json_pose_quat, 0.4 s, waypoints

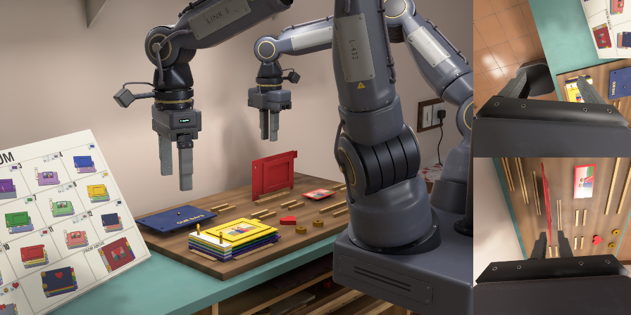R 582 -78 186, 1 0 -100, -100 -1 -1, 20. L 321 430 231, 1 0 -100, 94 -34 1, 96. Base. Camera -524 1078 519, 71 -67 -24, -69 -73 -2
{"right": {"position": [0.582, -0.078, 0.186], "rotation": [0.004, -0.711, 0.703, -0.004], "gripper": 0.020}, "left": {"position": [0.321, 0.430, 0.231], "rotation": [0.002, 0.818, 0.575, 0.003], "gripper": 0.096}, "base": [0.000, 0.000, 0.000]}

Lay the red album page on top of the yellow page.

{"right": {"position": [0.593, -0.117, 0.164], "rotation": [0.006, -0.709, 0.705, -0.005]}}
